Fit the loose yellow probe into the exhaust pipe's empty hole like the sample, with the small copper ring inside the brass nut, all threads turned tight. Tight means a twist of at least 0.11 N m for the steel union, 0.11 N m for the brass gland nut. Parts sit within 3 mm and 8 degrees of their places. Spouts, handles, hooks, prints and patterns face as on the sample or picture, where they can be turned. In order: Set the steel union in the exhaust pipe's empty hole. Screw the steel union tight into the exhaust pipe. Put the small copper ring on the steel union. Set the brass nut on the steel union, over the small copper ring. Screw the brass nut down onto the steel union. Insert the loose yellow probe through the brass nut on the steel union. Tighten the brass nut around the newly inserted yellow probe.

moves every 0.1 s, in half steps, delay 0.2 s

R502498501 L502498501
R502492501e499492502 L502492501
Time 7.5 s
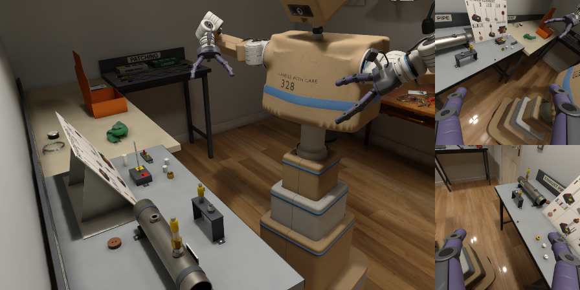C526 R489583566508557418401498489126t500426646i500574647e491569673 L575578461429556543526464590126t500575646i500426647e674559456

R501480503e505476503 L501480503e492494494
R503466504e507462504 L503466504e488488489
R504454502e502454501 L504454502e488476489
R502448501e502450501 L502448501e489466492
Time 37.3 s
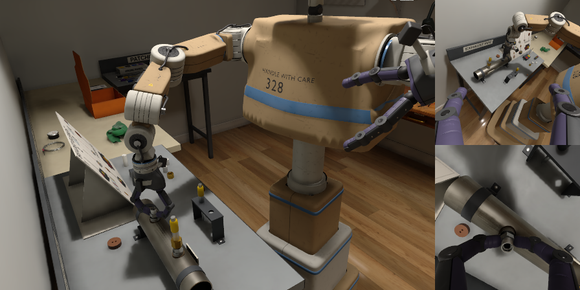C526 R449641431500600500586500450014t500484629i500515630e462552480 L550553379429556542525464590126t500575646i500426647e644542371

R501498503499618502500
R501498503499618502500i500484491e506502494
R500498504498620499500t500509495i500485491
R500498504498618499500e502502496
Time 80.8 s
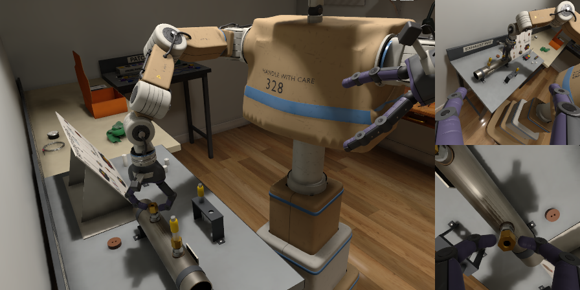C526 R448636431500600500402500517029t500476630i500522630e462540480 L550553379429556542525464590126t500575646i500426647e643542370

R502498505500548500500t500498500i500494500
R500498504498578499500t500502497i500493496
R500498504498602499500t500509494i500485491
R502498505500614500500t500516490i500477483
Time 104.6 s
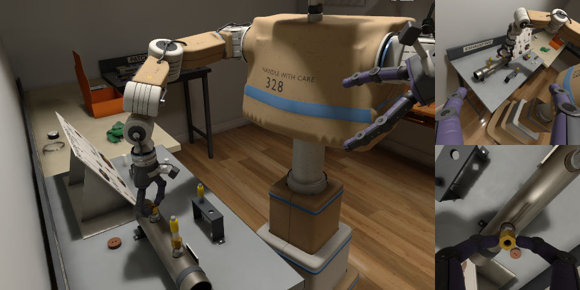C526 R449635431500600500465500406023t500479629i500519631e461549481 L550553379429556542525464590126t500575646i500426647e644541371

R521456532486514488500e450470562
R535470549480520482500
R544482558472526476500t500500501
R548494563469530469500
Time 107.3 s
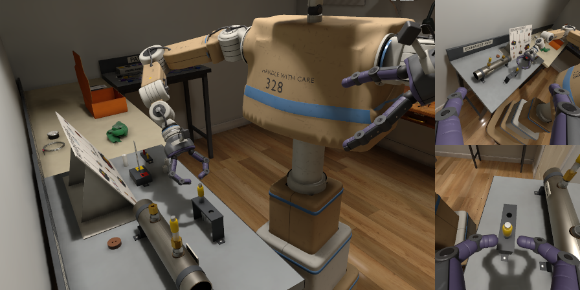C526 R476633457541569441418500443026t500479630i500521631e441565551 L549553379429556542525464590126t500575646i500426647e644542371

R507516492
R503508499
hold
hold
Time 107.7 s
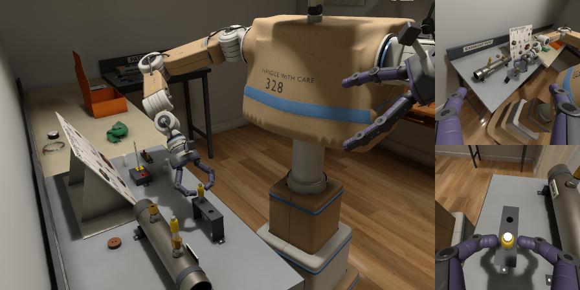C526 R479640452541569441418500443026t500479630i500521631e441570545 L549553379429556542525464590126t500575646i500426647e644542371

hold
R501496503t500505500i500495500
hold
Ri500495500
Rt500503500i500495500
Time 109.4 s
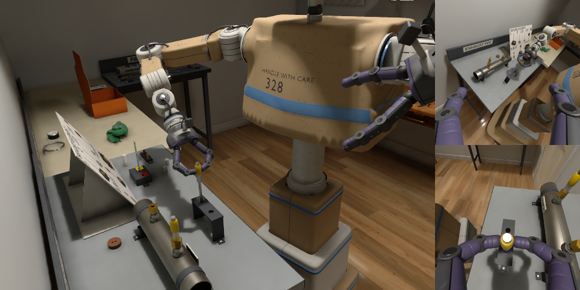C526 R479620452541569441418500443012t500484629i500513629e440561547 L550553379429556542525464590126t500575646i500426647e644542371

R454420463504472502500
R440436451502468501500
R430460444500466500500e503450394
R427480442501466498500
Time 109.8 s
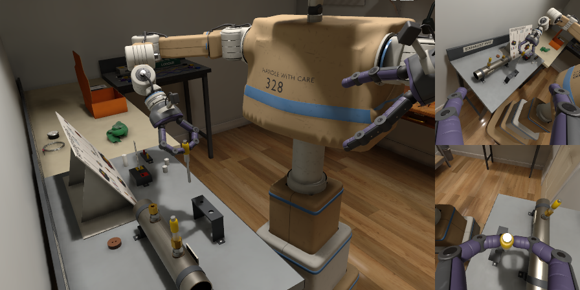C526 R471602447550571450429500430012t500484629i500513630e438551540 L549553379429556542525464590126t500575646i500426647e644542371

R429500446499468497500
R436512449497472496500e553464344
R450514462497478501500e559480371
R463512475495484504500e551508402
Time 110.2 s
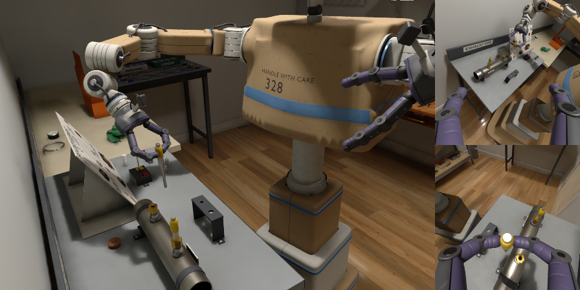C526 R457599435563569463448502415012t500484629i500513630e441541514 L549553379429556542525464590126t500575646i500426647e644542371

R482512490498490504500e529518447
Re511512479
hold
hold
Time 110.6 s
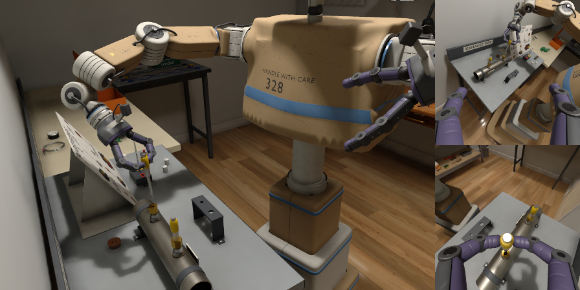C526 R450601429566569469457500410012t500484629i500513630e450540495 L550553378429556542525464590126t500575646i500426647e644542371

R502498505
hold
hold
R502498508
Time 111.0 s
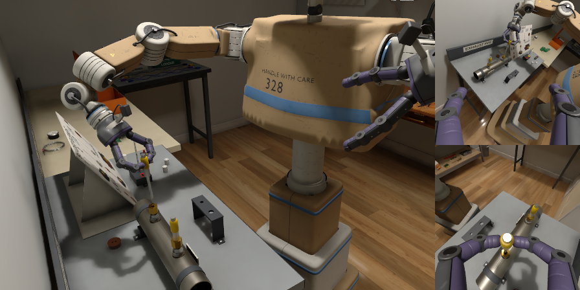C526 R450602430566569469457500410012t500484629i500513630e450540494 L550553379429556542525464590126t500575646i500426647e644542371

hold
hold
hold
R503506504499500502500
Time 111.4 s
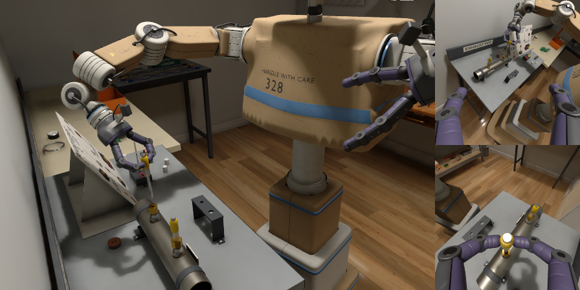C526 R450602430565569469457500410012t500484629i500513630e450540495 L550553379429556542525464590126t500575646i500426647e644542371

R502514505498500504500
R502518505
R502520505
R502520505
R503518504
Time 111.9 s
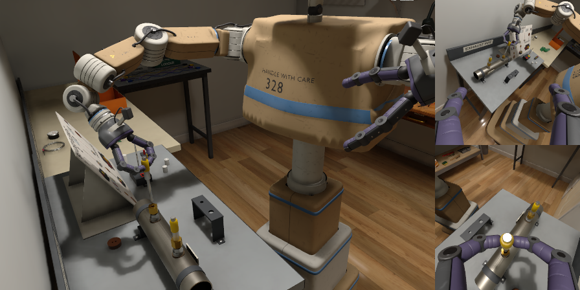C526 R450605430564570469457499410012t500484629i500513630e450541495 L550553379429556542525464590126t500575646i500426647e644542371

R503516504
R502518505
R502522505
R503528504
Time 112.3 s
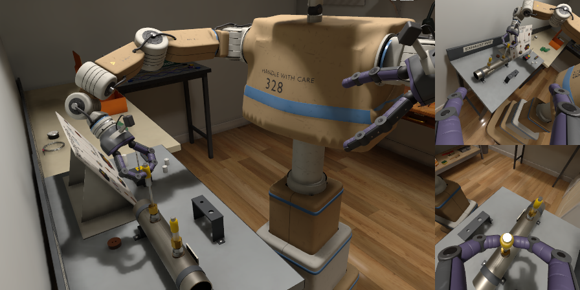C526 R450609430564570469457499410012t500484629i500513630e450544495 L550553379429556542525464590126t500575646i500426647e644542371

R503534504
R502536505
R502536505
R502534505
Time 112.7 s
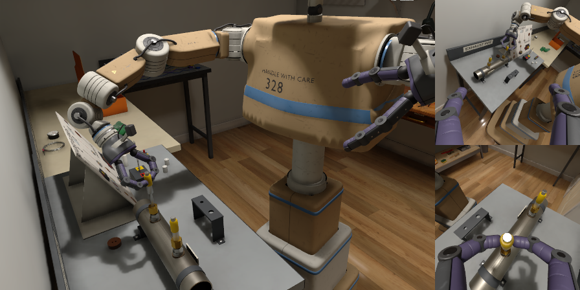C526 R450615430565570469457499410012t500484629i500513630e450548493 L550553379429556542525464590126t500575646i500426647e644542371

R503526504
R503520504
R502508505
hold
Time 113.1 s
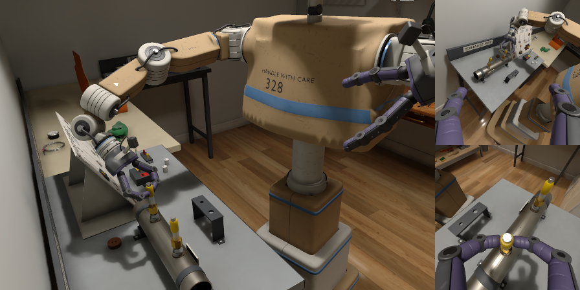C526 R450623430565570469457499410012t500484629i500513630e451554492 L550553379429556542525464590126t500575646i500426647e644542371

R502498505
hold
Rt500505498i500492496
Rt500502500i500497499
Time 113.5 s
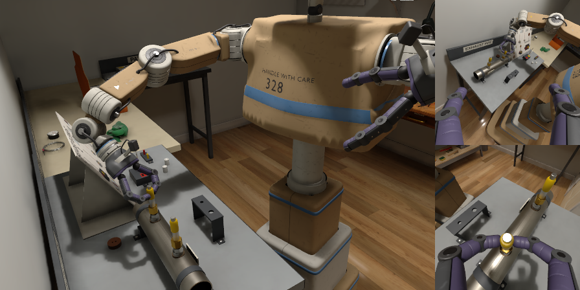C526 R450625430564570469457499410012t500484629i500513630e451555492 L550553379429556542525464590126t500575646i500426647e644542371

Rt500499500i500501500
Rt500497500i500503500
R502498505499500502500t500495500i500505500
R502500505499496506500t500492500i500509500
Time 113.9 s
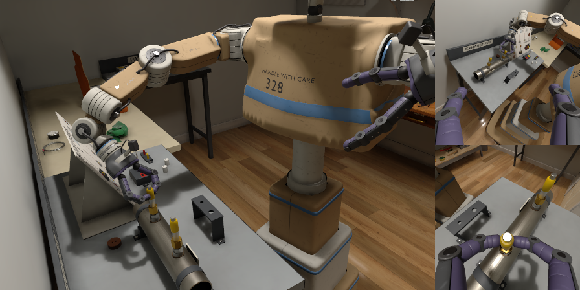C526 R450625430564570469457499410014t500484630i500514630e451555492 L550553379429556542525464590126t500575646i500426647e644542371

R502500505498492512500t500495500
R502504505496484523500t500498500i500505500
R502506505497478535500
R502512505498472542500
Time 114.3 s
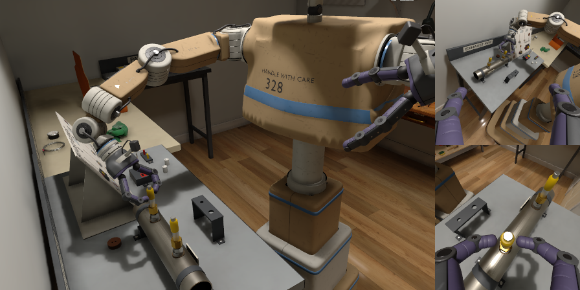C526 R450626430562573470460496408028t500476630i500521630e451554492 L550553379429556543525464590126t500575646i500426647e644542371

R502514505498468545500
R502518505500464546500
R502520505503464545500
R502520505506462544500e527490467
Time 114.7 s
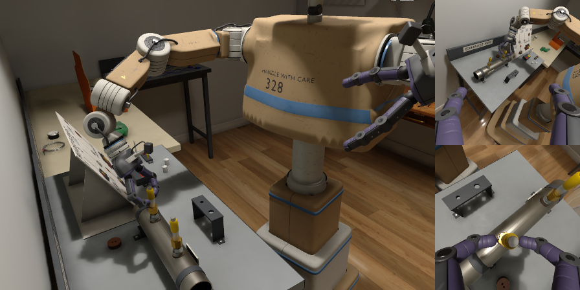C526 R449628430547585478478487403030t500477630i500523630e451546492 L550553379429556543525464590126t500575646i500426647e644542371

R502516505507462541500e529498463
R503514504509462537500e535502460
R504510502511468534500e535502460
R503508504509476525500e533510468
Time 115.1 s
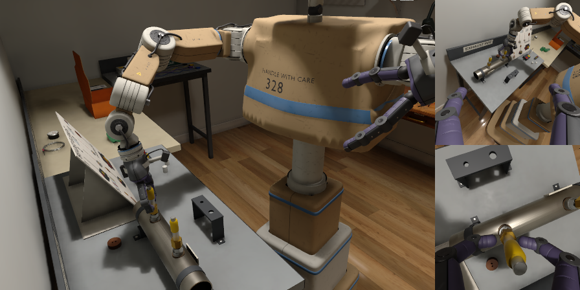C526 R449634431518598491514488402030t500477630i500523630e455542487 L550553379429556543525464590126t500575646i500426647e644542371

R503502504506482515500
R503502504503470506500
R502500505501450503500e507506492
R502498505500426500500
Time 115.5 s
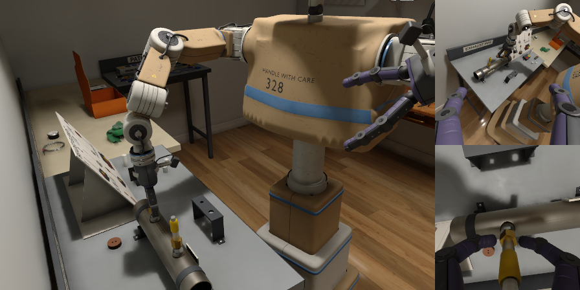C526 R448636431501600499534499406030t500477630i500523630e461543481 L550553378429556543525464590126t500575646i500426647e644542371

R502498505500406500500e505506496
R501496503500398500500
R500498504500394500500e503506495
R502496505500396500500
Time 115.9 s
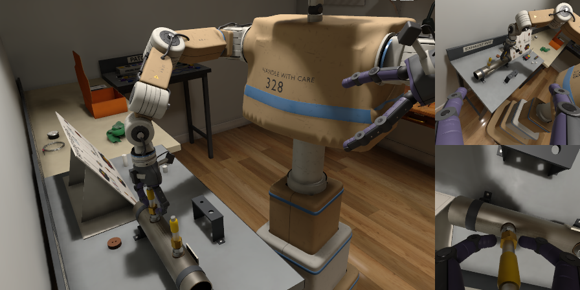C526 R448636431500600500570500428030t500477630i500523630e461543481 L550553379429556542525464590126t500575646i500426647e644542371

R502498505500396500500e505508496
R501498503500394500500
R500498504500404500500e503504495
R500496504499438502500
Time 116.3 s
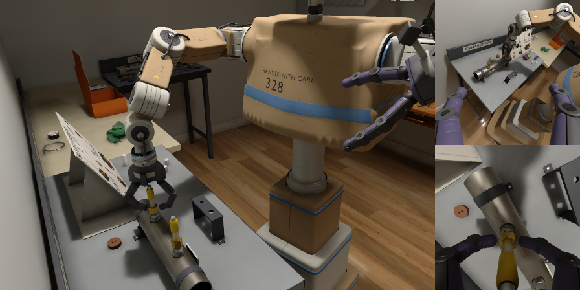C526 R449636431500600500600500508030t500477630i500523630e461543481 L550553379429556542525464590126t500575646i500426647e644542371

hold
R502498505500496500500
hold
hold
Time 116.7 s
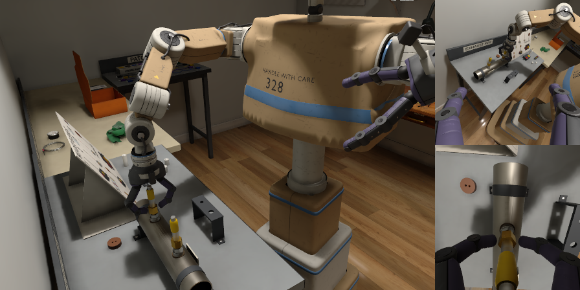C526 R448636431500600500586500552030t500477630i500523630e461542481 L550553379429556542525464590126t500575646i500426647e644542371

R500498504500504500500t500507500i500494500
R500498504500512500500i500489500
R503498504498528499500
R503498504498546499500t500498500i500500499
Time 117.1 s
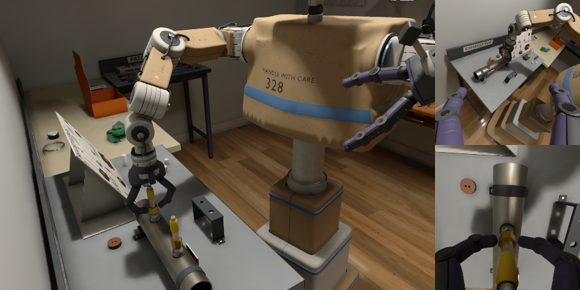C526 R448636431500600500586500550024t500480630i500521630e461543481 L550553379429556542525464590126t500575646i500426647e644542371

R503498504500570500500t500505496i500491494
R501498503500588500500t500512492i500482487
R501498503500596500500t500517489i500476483
R500496504500598500500t500516490i500477484
